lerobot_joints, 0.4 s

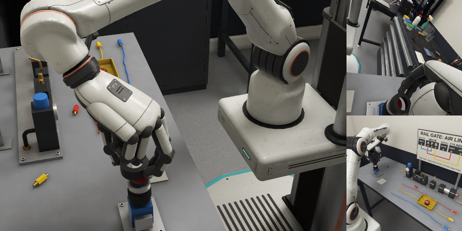R joints -23 32 64 -14 127 -164, 528 309 162, 2 0 -100, -80 60 -1, 46, tips 22 32 177, 34 98 178, 9 99 178, -14 60 80, -31 59 72. Torso joints 361. Camera 677 1017 786, -25 -77 -59, -95 30 0
{"j1.pos": -22.8, "j2.pos": 31.8, "j3.pos": 64.4, "j4.pos": -13.5, "j5.pos": 127.3, "j6.pos": -164.4, "grip.pos": 33, "thumb_x.pos": 21.6, "thumb_y.pos": 31.9, "thumb_z.pos": 176.5, "index_x.pos": 34.0, "index_y.pos": 98.2, "index_z.pos": 178.4, "middle_x.pos": 9.0, "middle_y.pos": 99.2, "middle_z.pos": 177.8, "ring_x.pos": -14.4, "ring_y.pos": 59.6, "ring_z.pos": 79.8, "little_x.pos": -31.0, "little_y.pos": 59.3, "little_z.pos": 72.5, "t1.pos": 361.2}

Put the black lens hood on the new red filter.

{"j1.pos": -23.4, "j2.pos": 32.8, "j3.pos": 64.4, "j4.pos": -14.9, "j5.pos": 128.8, "j6.pos": -167.4, "grip.pos": 22, "thumb_x.pos": 22.5, "thumb_y.pos": 44.5, "thumb_z.pos": 174.5, "index_x.pos": 32.9, "index_y.pos": 91.2, "index_z.pos": 176.4, "middle_x.pos": 8.9, "middle_y.pos": 94.3, "middle_z.pos": 175.8, "ring_x.pos": -14.4, "ring_y.pos": 61.6, "ring_z.pos": 78.9, "little_x.pos": -30.2, "little_y.pos": 58.7, "little_z.pos": 72.6, "t1.pos": 361.3}
